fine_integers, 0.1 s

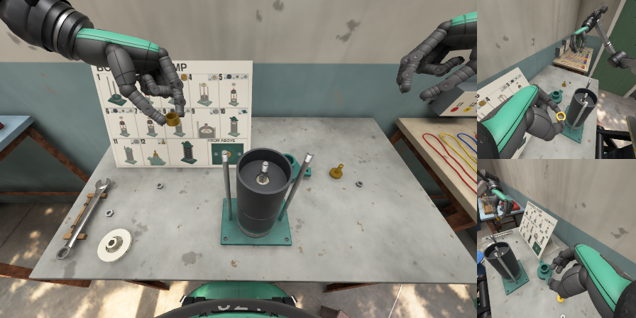R 403 -291 315, -30 45 -84, 82 57 0, 16, tips 16 31 124, 24 62 126, 6 63 125, -10 40 66, -21 39 60. L 362 107 296, -50 -42 -76, -66 75 1, 8, tips 15 -29 124, 16 -60 126, 7 -45 63, -10 -43 56, -22 -42 51. Base. Head 0 45. Camera 124 0 473, 63 0 -78, 0 -100 0
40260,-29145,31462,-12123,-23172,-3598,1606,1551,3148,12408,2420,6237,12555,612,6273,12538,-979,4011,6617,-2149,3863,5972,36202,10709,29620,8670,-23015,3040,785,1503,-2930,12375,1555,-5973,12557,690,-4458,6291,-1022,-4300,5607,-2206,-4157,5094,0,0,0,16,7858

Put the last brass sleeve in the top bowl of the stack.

40258,-29171,31499,-12121,-23166,-3613,1595,1543,3156,12409,2415,6267,12538,609,6349,12538,-981,4015,6592,-2132,3860,5982,35164,5299,28987,7192,-23401,2632,0,1572,-3730,12183,1672,-5236,12346,687,-4464,6290,-1034,-4324,5600,-2137,-4074,5167,-4,4,-1,7,7843
